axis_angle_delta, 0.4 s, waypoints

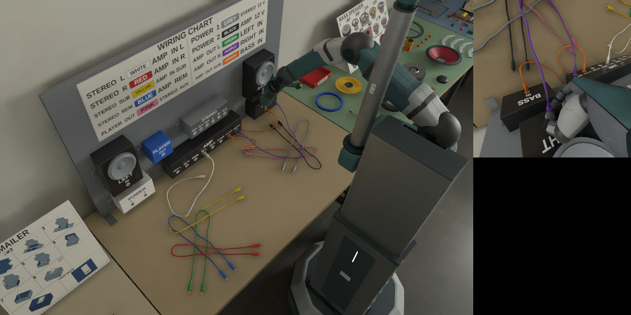R 89 701 170, 52 68 -52, -70 0 -71, 1, tips 18 35 107, 19 56 108, 6 45 63. Base. Camera -920 -164 1326, 44 46 -77, 72 -70 0

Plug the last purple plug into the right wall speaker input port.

position: 0.0 1.2 0.0; rotation: 0.92 0.38 0.08 0.4; gripper: 0.0; thumb: 0.2 2.2 -1.4; index: 0.4 -1.9 -1.3; middle: 0.0 0.0 0.0
base: 0.0 0.0 0.0
